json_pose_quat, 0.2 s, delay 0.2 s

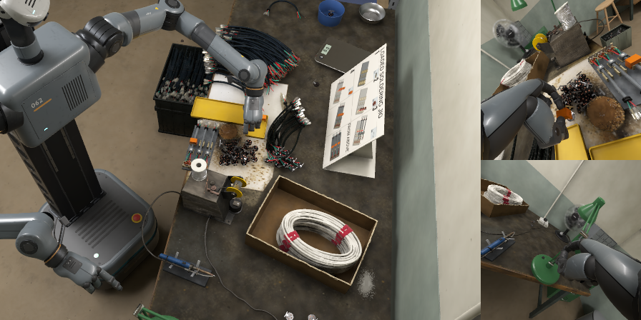R 528 -266 955, 26 5 -96, 94 20 26, 0, tips 35 77 94, 30 110 120, 6 40 64, -13 37 60. L 438 499 819, -1 1 -100, -66 75 1, 5, tips 17 -31 107, 25 -59 109, 6 -44 66, -13 -41 59. Base. Camera 1079 -409 2322, -32 44 -84, 76 64 4
{"right": {"position": [0.528, -0.266, 0.955], "rotation": [0.085, 0.624, 0.770, 0.103], "gripper": 0.000, "thumb": [0.035, 0.077, 0.094], "index": [0.030, 0.110, 0.120], "middle": [0.006, 0.040, 0.064], "ring": [-0.013, 0.037, 0.060]}, "left": {"position": [0.438, 0.499, 0.819], "rotation": [0.001, 0.353, -0.935, -0.004], "gripper": 0.005, "thumb": [0.017, -0.031, 0.107], "index": [0.025, -0.059, 0.109], "middle": [0.006, -0.044, 0.066], "ring": [-0.013, -0.041, 0.059]}, "base": [0.000, 0.000, 0.000]}

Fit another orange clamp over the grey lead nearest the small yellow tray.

{"right": {"thumb": [0.035, 0.077, 0.095], "middle": [0.006, 0.041, 0.065]}, "left": {"position": [0.394, 0.419, 0.820], "rotation": [0.001, 0.343, -0.939, 0.000], "gripper": 0.000, "thumb": [0.018, -0.038, 0.105], "index": [0.024, -0.052, 0.105], "middle": [0.006, -0.045, 0.063], "ring": [-0.013, -0.041, 0.058]}}
